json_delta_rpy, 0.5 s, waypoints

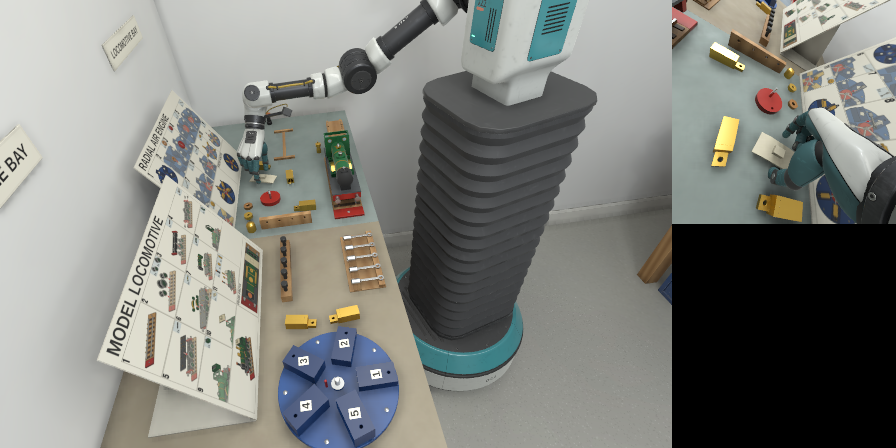R 586 -308 878, 0 0 -100, 57 82 0, 35, tips 15 13 124, 15 81 125, 6 44 74, -10 40 66, -21 39 60. Base. Camera 693 720 1553, -23 -70 -67, -92 37 -8

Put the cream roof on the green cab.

{"arm": {"position": {"x": 0.8, "y": -0.8, "z": -13.0}, "rotation": {"roll": -0.1, "pitch": -0.2, "yaw": 0.0}, "thumb": {"thumb_x": 0.0, "thumb_y": -0.3, "thumb_z": 0.0}, "index": {"index_x": -0.1, "index_y": 0.2, "index_z": 0.0}, "middle": {"middle_x": 0.0, "middle_y": 0.0, "middle_z": 0.1}, "ring": {"ring_x": -0.1, "ring_y": 0.0, "ring_z": 0.1}, "little": {"little_x": 0.2, "little_y": 0.0, "little_z": 0.1}}, "base": {"forward": 0.1, "left": 0.0, "turn_left": 0.0}}
